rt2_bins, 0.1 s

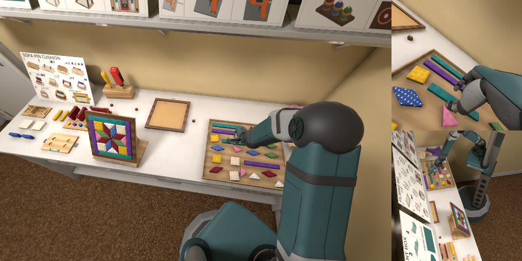R 431 371 64, -8 7 -99, 82 57 -3, 17, tips 15 25 124, 15 70 126, 6 43 74. Base. Head 46 58. Camera -12 223 821, 37 38 -85, 72 -69 0

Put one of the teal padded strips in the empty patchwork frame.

0 136 122 124 125 124 132 210 128 128 128 128 128 128 128 128 128 128 128 128 128 128
